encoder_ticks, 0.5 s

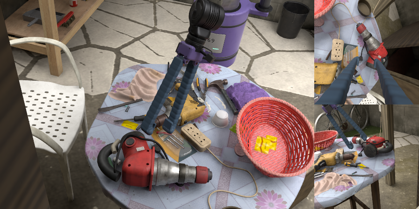R joints 0 38 103 -39 16 -18, 909 -74 114, 45 -18 -88, 70 -55 47, 82. Torso joints 74. Camera 1755 91 1047, -71 -15 -69, -28 96 8
2049,2475,3215,1602,2232,1839,82,74

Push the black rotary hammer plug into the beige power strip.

2105,2463,3206,2098,2270,1337,57,74
